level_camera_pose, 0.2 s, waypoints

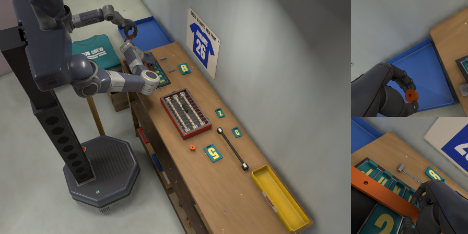R -158 1216 1275, -3 100 3, 90 1 43, 13, tips 17 27 107, 17 66 108, 6 45 63, -10 43 56, -22 42 51. L -276 1163 1508, 0 100 0, -76 0 -65, 20, tips 13 -28 124, 23 -62 125, 6 -64 125, -10 -43 56, -22 -42 51. Base. Camera 1243, 0 80 60, 100 0 0
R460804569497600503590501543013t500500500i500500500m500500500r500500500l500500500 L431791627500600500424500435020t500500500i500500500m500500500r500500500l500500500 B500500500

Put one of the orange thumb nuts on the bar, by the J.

R460805569497600503590501543000t500507497i501492496 L431791627500600500424500435005t501486496i500506498m500507498l501501501
